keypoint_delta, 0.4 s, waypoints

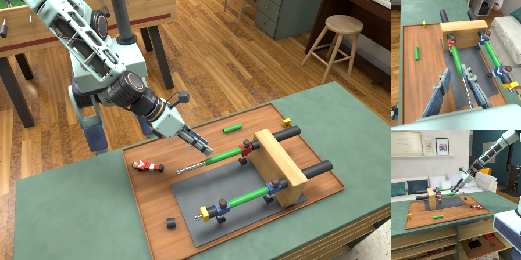R 12 625 490, 65 76 -2, 31 -29 -91, 33. Base. Camera 1592, -1 75 66, 100 2 0

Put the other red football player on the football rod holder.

R360536527517490510488504467 B500500500
